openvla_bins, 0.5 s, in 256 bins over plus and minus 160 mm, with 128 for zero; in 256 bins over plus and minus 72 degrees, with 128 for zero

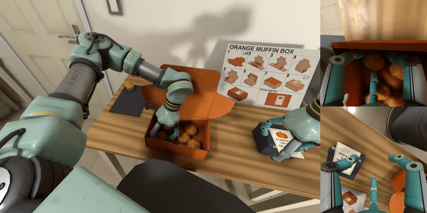R 371 122 408, 1 69 72, -98 -15 15, 80, tips 0 -48 146, 41 24 147, -41 24 147. L 2 121 558, -26 79 55, -23 -61 76, 56, tips 0 36 146, 32 -18 146, -31 -18 147. Base. Head 28 45. Camera 517, 0 -70 -71

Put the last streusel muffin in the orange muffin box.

128 128 128 128 128 128 144 128 128 128 128 128 128 128 128 128 105 76 85 131 125 123 102 128 128 128 128 128 128 128 128 128 128 128 128 128 128
